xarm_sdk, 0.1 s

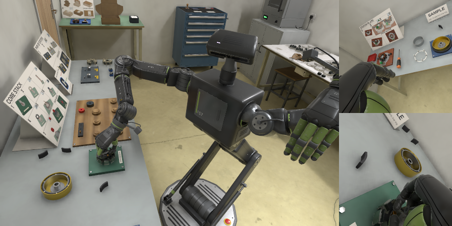R 503 -198 34, 8 -7 -99, 99 9 7, 2, tips 17 33 107, 19 56 108, 7 44 69, -10 41 62, -22 40 57. L 281 405 437, 0 0 -100, -100 0 0, 96, tips 15 12 123, 21 -106 124, 4 -106 125, -13 -107 122, -28 -104 102. Base. Camera 804 495 774, -57 -60 -56, -76 65 7
right.set_servo_cartesian([503.2, -197.8, 34.0, 175.9, 4.2, 95.0])
right.set_gripper_position(14)
right.move_thumb(17.4, 33.0, 106.7)
right.move_index(18.8, 55.7, 108.4)
right.move_middle(6.6, 43.6, 68.7)
right.move_ring(-10.2, 40.7, 62.5)
right.move_little(-21.8, 40.0, 56.8)
left.set_servo_cartesian([281.0, 405.4, 437.3, -180.0, -0.1, -90.0])
left.set_gripper_position(850)
left.move_thumb(15.0, 12.0, 123.1)
left.move_index(21.1, -105.6, 124.2)
left.move_middle(4.0, -106.2, 125.3)
left.move_ring(-12.6, -106.9, 121.5)
left.move_little(-28.2, -104.4, 102.2)
base.move(0.0, 0.0, 0.0)

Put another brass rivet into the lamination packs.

right.set_servo_cartesian([502.4, -201.1, 35.6, 176.2, 4.0, 94.9])
right.set_gripper_position(65)
right.move_thumb(17.4, 30.4, 106.7)
right.move_index(17.7, 60.1, 108.5)
right.move_middle(6.5, 43.4, 70.8)
right.move_ring(-10.3, 40.8, 62.5)
right.move_little(-21.5, 40.0, 56.9)
left.set_servo_cartesian([281.3, 404.3, 437.7, -180.0, 0.0, -90.0])
